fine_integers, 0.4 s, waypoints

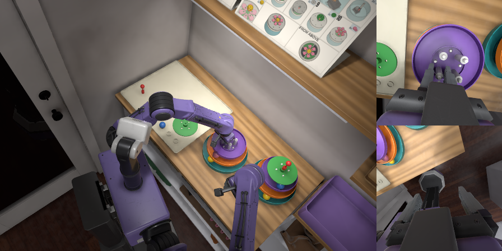R 372 -206 365, 0 0 -100, 0 -100 0, 94. L 562 121 141, 24 6 -97, 26 -97 0, 28. Base. Camera 5 -383 1367, 29 45 -84, 90 -43 8
37229,-20634,36489,-31407,-7,29,9400,56207,12098,14109,-30607,-4013,-3796,2757,0,0,0

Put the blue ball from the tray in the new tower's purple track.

36994,-20668,36573,-31405,-5,-1,9400,55941,12003,15909,-30539,-4244,-3790,2757,9,-3,9
